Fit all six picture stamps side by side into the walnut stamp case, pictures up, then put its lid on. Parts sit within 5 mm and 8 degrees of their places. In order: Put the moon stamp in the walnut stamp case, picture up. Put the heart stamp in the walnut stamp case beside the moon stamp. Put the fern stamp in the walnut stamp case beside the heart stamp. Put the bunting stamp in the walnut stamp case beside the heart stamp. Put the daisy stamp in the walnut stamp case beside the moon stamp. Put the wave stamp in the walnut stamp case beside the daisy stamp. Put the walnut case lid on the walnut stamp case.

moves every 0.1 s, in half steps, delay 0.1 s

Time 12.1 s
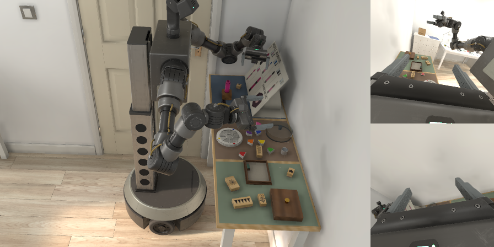C540 R582712516595512529523540411110e483755491 L592737638480507402402496520110e573775735

hold
R500496500 L500496500
R500488500e500488500 L500488500e500488500
R500474500e500474500 L500474500e500474500
R498462500e500462500 L498462500e498462500
R498452502e500454498 L498452500e502454500
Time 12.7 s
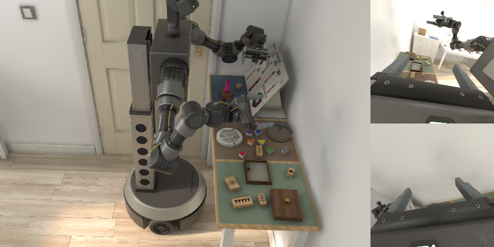C540 R582710516595512530523540411110e483753491 L592734638480507402402495520110e573772735

R498444502e502446498 L498446500e504450499
R500446500e502448498 L500448500e504450499
R500454500e502454500 L500454502e500454500
R500456500e500456500 L500456500e500456500
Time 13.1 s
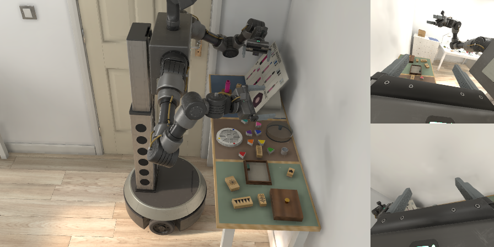C540 R582698516595512530523540411110e484740490 L592723638480507402402495520110e574760735

R500456500e500456500 L500456500e500456500
R500454500e500454500 L500454500e500454500
R500454500e500454500 L500454502e500454500
R500454500e500456500 L500454500e500456500
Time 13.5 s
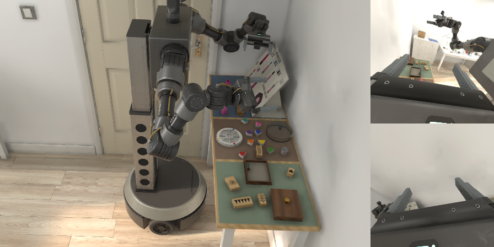C540 R582690516595512530523540411110e484733490 L592715638480507402402495520110e574753735

R500456500e500458500 L498456500e500458500
R500458500e500458500 L498456500e500458500
R500460500e498460500 L500460500e498460500
R498460500e498460500 L500460500e498458500
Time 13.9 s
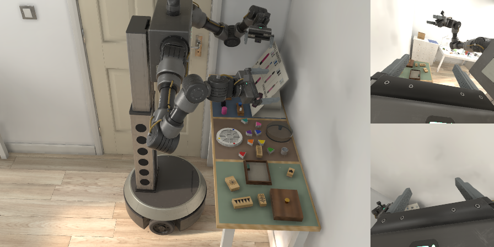C540 R582681516595512530523540411110e484724490 L592706638480507402402495520110e574744735

R498458502e500460502 L500460500e498458500
R500458502e500458502 L500458502e498458500
R500462500e498462502 L500462502e496460501
R500474500e497472505 L500472500e494468501
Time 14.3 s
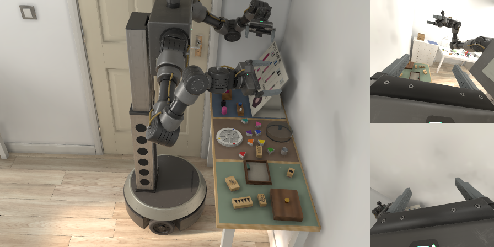C540 R582673516595512530523540411110e484716490 L592697638480507402402496520110e574736735

R500486500
L500496500
hold
hold
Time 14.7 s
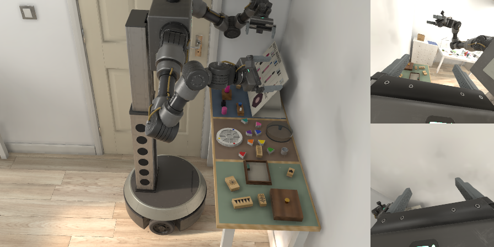C540 R582669516595512529523540411110e483712491 L592694638480507402402495520110e573732735

hold
hold
B500500499
B500500495
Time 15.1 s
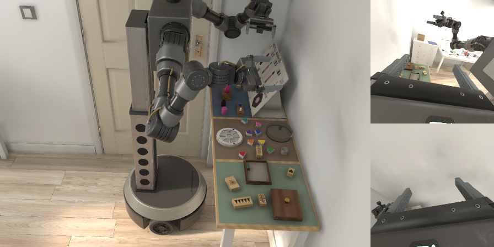C540 R582669516595512530523540411110e483712491 L592694638480507402402495520110e573731735

B500500488
B500500479
R498498498 B500500470
L497498496 B500500463
